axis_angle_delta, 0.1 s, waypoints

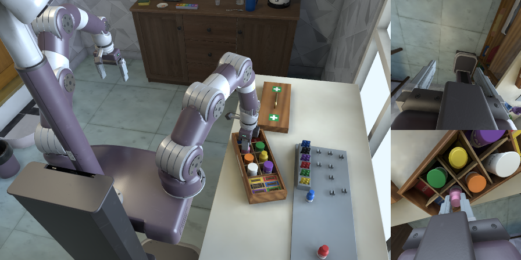R 452 -332 74, 0 0 -100, -99 14 0, 23. L 493 244 338, 0 0 -100, 0 -100 0, 94. Base. Camera -395 -399 1045, 66 23 -72, 26 -96 -7

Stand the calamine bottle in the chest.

right position: -0.1 0.0 0.0; gripper: 0.0
left position: 0.0 0.0 0.0; rotation: -0.31 -0.95 0.04 0.1
base: 0.0 0.0 0.0
